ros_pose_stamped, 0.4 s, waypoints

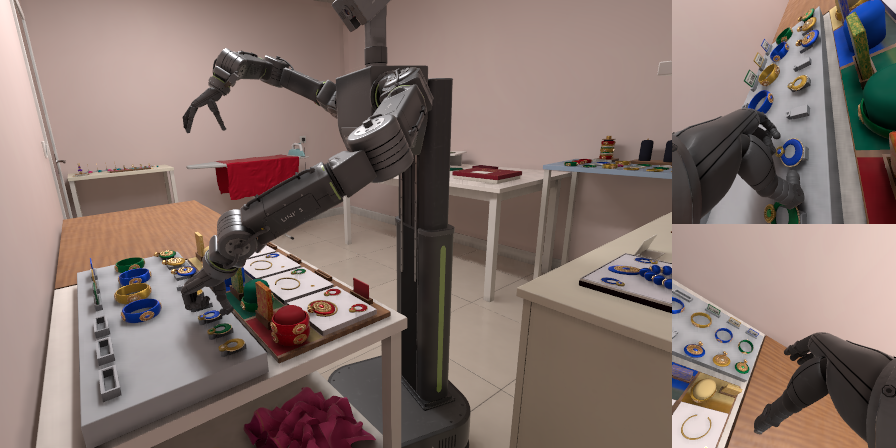R 531 -165 375, 0 0 -100, 100 0 0, 81, tips 13 -10 103, 18 89 104, 3 90 105, -11 90 102, -24 88 86. L 579 311 18, 0 0 -100, -76 65 0, 31, tips 13 -9 91, 13 -69 91, 5 -37 63, -8 -34 56, -18 -33 50. Base. Camera 554 1036 378, -31 -91 -27, -94 34 -5
right_pose: {position: {x: 0.5309, y: -0.1649, z: 0.3747}, orientation: {x: -0.708, y: -0.707, z: 0.001, w: 0.001}}
right_gripper: {position: 0.0806}
right_thumb: {thumb_x: 0.0125, thumb_y: -0.0104, thumb_z: 0.1033}
right_index: {index_x: 0.0178, index_y: 0.0890, index_z: 0.1043}
right_middle: {middle_x: 0.0033, middle_y: 0.0896, middle_z: 0.1053}
right_ring: {ring_x: -0.0105, ring_y: 0.0899, ring_z: 0.1022}
right_little: {little_x: -0.0237, little_y: 0.0878, little_z: 0.0858}
left_pose: {position: {x: 0.5788, y: 0.3111, z: 0.0177}, orientation: {x: 0.418, y: -0.908, z: -0.001, w: 0.000}}
left_gripper: {position: 0.0314}
left_thumb: {thumb_x: 0.0133, thumb_y: -0.0091, thumb_z: 0.0910}
left_index: {index_x: 0.0130, index_y: -0.0693, index_z: 0.0912}
left_middle: {middle_x: 0.0047, middle_y: -0.0369, middle_z: 0.0626}
left_ring: {ring_x: -0.0081, ring_y: -0.0338, ring_z: 0.0555}
left_little: {little_x: -0.0175, little_y: -0.0328, little_z: 0.0499}
base: {forward: 0.0000, left: 0.0000, turn_left: 0.000}

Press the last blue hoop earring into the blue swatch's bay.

right_pose: {position: {x: 0.5310, y: -0.1651, z: 0.3746}, orientation: {x: -0.708, y: -0.707, z: 0.000, w: 0.001}}
left_pose: {position: {x: 0.5780, y: 0.3064, z: 0.0068}, orientation: {x: 0.418, y: -0.908, z: -0.001, w: 0.001}}
left_gripper: {position: 0.0240}
left_thumb: {thumb_x: 0.0133, thumb_y: -0.0141, thumb_z: 0.0900}
left_index: {index_x: 0.0130, index_y: -0.0643, index_z: 0.0912}
left_middle: {middle_x: 0.0047, middle_y: -0.0369, middle_z: 0.0627}
left_ring: {ring_x: -0.0082, ring_y: -0.0339, ring_z: 0.0549}
left_little: {little_x: -0.0173, little_y: -0.0327, little_z: 0.0499}
base: {forward: -0.0001, left: 0.0002, turn_left: 0.000}
